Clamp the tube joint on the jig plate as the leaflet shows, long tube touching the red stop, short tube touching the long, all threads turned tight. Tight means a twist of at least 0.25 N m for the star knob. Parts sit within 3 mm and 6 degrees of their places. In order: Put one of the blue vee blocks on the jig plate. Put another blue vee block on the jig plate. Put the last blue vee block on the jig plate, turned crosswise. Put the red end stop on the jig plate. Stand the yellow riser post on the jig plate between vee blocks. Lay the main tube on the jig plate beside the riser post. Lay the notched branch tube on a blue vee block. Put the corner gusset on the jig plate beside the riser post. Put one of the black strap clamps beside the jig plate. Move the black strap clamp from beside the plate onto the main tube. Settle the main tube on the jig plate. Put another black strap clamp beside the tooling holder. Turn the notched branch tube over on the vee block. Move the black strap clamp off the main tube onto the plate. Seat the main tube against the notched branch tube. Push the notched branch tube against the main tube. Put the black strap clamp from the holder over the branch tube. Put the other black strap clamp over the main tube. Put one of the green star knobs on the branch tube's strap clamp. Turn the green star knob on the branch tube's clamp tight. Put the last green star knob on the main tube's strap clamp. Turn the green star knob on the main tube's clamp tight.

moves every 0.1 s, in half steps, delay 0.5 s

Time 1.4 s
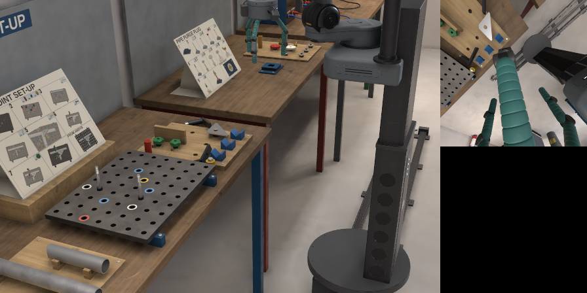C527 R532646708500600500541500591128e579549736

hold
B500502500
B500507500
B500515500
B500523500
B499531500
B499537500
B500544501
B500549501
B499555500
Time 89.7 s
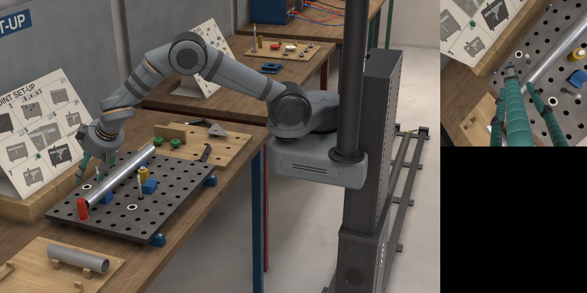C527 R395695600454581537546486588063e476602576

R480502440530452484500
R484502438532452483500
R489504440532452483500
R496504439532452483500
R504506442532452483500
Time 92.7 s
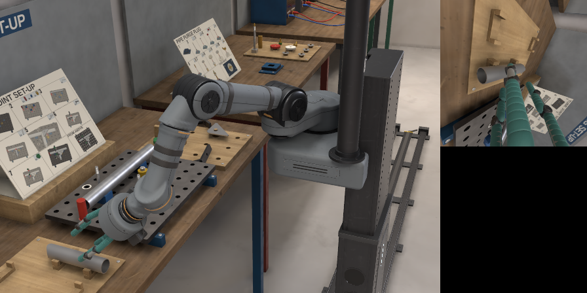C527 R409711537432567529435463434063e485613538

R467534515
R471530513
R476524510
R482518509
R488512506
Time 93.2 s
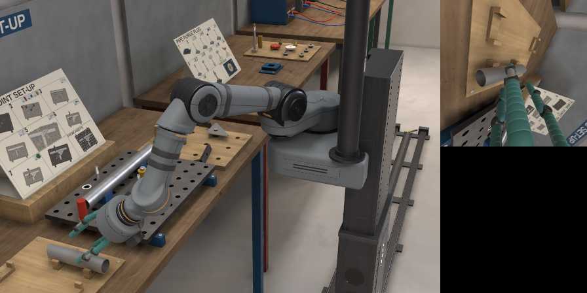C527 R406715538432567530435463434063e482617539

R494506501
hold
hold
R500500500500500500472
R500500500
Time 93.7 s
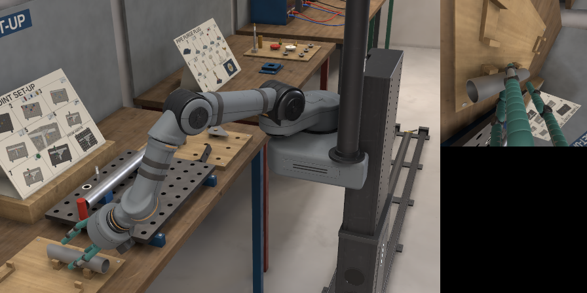C527 R400721541432567530435463434063e478624541

hold
hold
hold
hold
hold
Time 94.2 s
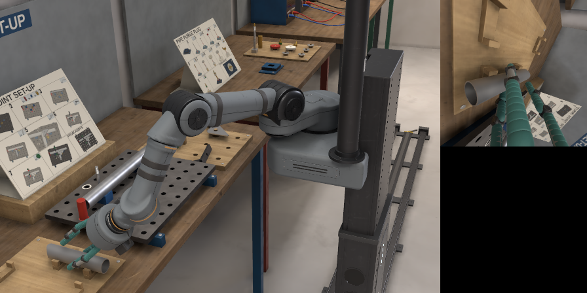C527 R400721541432567530435463434056e478625541

hold
R500496500
R500486500
R500472500
R500466500
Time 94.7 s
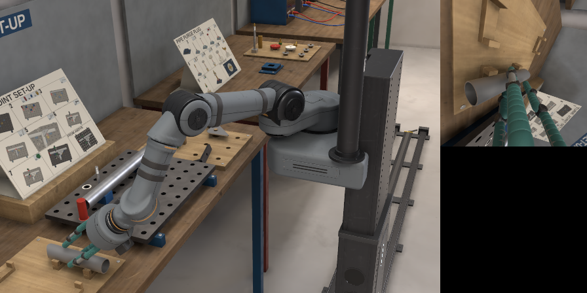C527 R400721541432567530435463434046e478625541

R502470499
R500482500
hold
R500498500
hold
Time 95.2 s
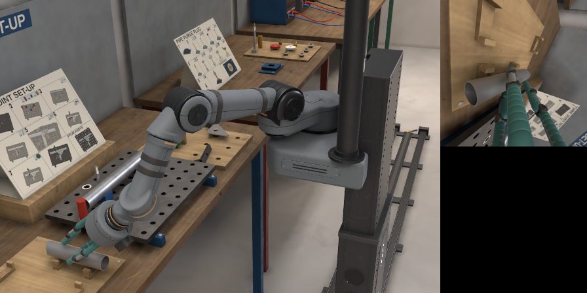C527 R400717541432567529435463434046e479621542

R502496499
R502486499
R500476500
R500474500
R501478502
hold
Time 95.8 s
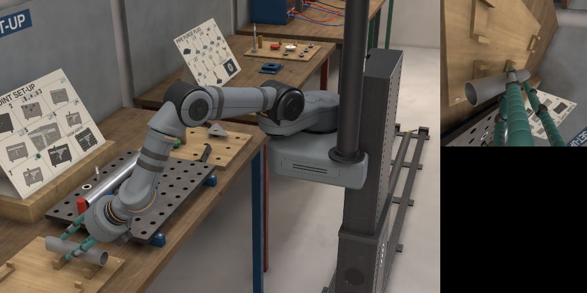C527 R400715541432567530435463434046e479619542

hold
R500498500
hold
hold
hold
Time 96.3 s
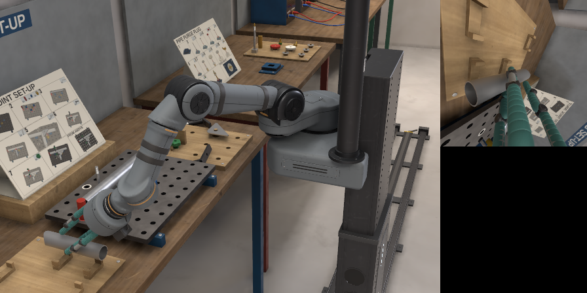C527 R400710541432567529435463434046e480615543

hold
R501496502
R498492505
R495490512
R494486519
R494484523
R495480530e488480529
R495476534e487476536
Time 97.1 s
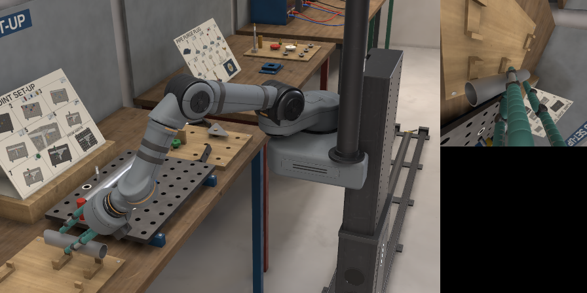C527 R400710541432567529435463434046e480615543

R495474543e489474539
R497472547e492470545
R502470551e494470550
R507470557e500468556
R511468564499502498500e503468562
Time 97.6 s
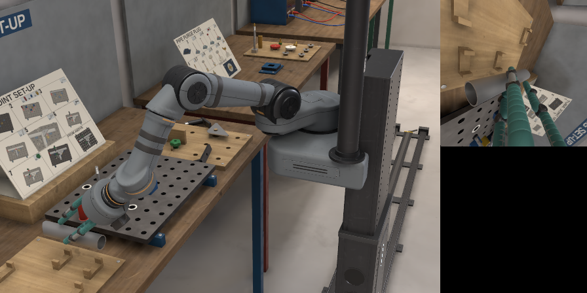C527 R398705548432567530435463434046e478610549

R515466569e507466566
R521466572e513464570
R528466576e520468573
R536466578e527466574
R541466580e534464575
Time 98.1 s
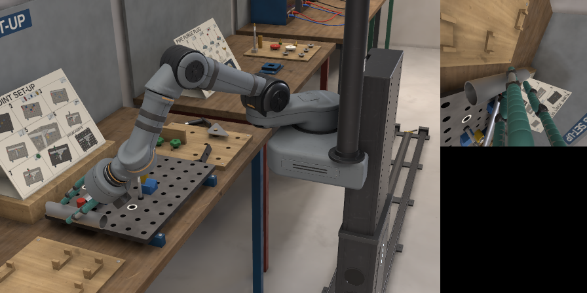C527 R398698562432567529435463434046e477601564

R547468577e538470573
R552470574502502499500e542472568
R556472574e548468567
R559474571e553472567
R559476566e553474563
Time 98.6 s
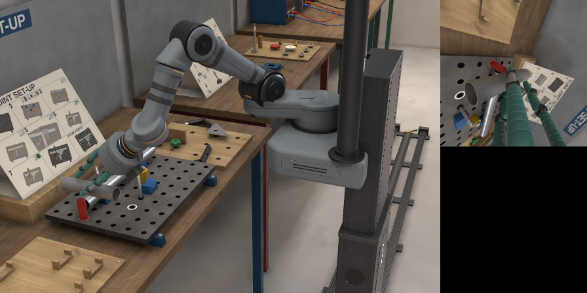C527 R406689582432567529435462434046e483591584

R560476559e550476553
R559480553e550478549
R558482547500500500500e550482544
R553484542e548482541
R548486536e543488532
